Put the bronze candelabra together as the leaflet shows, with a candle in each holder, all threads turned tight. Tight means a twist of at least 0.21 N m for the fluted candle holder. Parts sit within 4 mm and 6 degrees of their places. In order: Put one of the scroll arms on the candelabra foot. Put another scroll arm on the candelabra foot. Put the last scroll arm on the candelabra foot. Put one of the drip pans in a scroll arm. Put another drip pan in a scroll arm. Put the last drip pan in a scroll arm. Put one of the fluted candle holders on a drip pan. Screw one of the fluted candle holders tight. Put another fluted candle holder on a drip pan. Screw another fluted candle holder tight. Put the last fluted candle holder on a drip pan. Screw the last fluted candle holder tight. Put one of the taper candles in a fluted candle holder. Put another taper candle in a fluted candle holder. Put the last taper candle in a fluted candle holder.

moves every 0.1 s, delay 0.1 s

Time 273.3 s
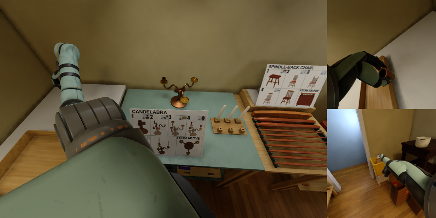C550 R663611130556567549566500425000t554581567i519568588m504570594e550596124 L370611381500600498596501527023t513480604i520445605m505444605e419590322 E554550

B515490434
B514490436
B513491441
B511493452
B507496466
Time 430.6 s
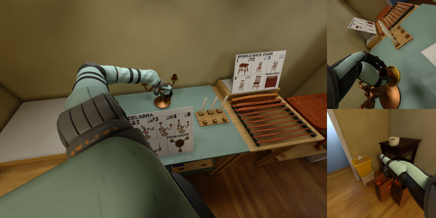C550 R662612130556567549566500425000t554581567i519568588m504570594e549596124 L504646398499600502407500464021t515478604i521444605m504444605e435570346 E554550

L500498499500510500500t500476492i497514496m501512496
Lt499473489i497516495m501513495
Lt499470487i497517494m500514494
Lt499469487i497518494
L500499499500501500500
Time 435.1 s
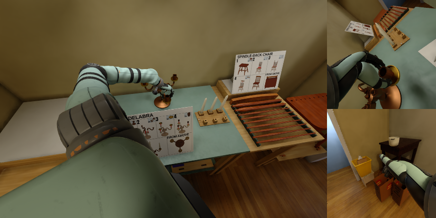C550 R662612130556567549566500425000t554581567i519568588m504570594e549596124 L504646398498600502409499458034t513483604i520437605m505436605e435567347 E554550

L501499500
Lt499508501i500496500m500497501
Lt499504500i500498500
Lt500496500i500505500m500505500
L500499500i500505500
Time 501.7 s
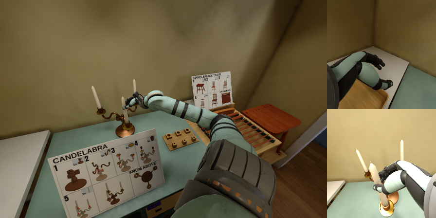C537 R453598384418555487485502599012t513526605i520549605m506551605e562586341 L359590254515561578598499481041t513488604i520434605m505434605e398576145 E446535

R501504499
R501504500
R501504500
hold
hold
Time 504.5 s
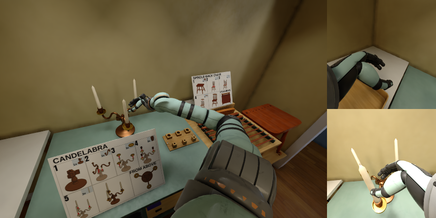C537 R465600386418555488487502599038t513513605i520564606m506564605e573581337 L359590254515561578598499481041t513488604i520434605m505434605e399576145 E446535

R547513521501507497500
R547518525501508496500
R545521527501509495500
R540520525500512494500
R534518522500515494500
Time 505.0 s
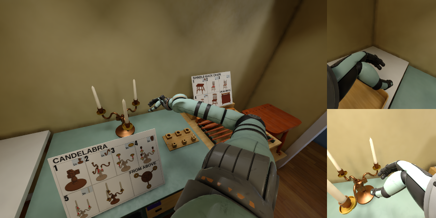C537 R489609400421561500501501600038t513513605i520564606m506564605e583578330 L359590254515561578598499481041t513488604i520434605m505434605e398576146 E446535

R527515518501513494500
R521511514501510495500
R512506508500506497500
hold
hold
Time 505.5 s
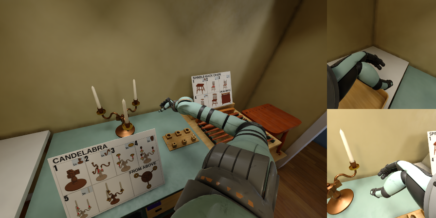C537 R501616408427567514519500598038t513513605i520564606m506564605e582583328 L359590254515561578598499481041t513488604i520434605m505434605e398576146 E446535

hold
hold
hold
hold
hold
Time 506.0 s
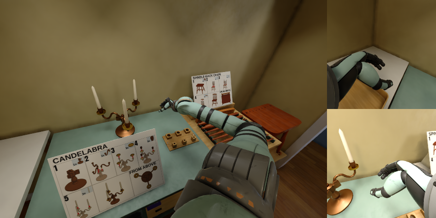C537 R501616408427567514519500598038t513513605i520564606m506564605e582583328 L359590254515561578598499481041t513488604i520434605m505434605e398576146 E446535

hold
hold
hold
hold
hold
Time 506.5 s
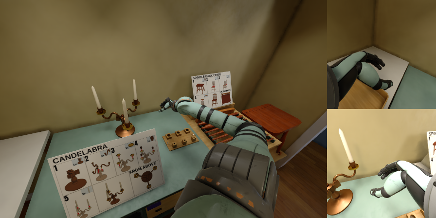C537 R501616408427567514519500598038t513513605i520564606m506564605e582584328 L359590254515561578598499481041t513488604i520434605m505434605e398576145 E446535

done
